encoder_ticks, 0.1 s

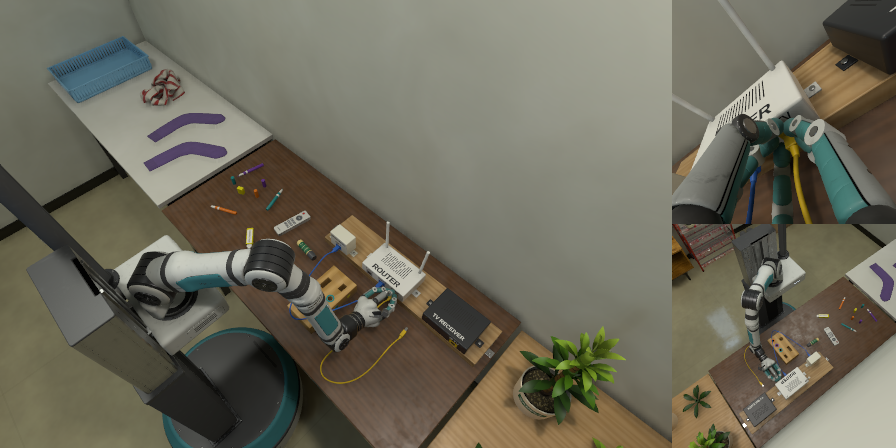R joints 53 62 105 125 67 13, 582 -375 823, 97 -3 -26, -26 5 -97, 17, tips 0 -14 147, 11 -4 148, 15 10 148, -12 12 148, -13 -4 147. Torso joints 676. Base. Camera 65 -733 2049, 39 46 -80, 72 -70 -5
2649,2755,3238,3475,2812,2200,17,0,-14,147,11,-4,148,15,10,148,-12,12,148,-13,-4,147,676,0,0,2048

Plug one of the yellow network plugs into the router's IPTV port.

2650,2755,3240,3472,2812,2201,30,0,-24,147,23,-7,147,14,20,146,-13,21,145,-22,-8,147,676,0,0,2048
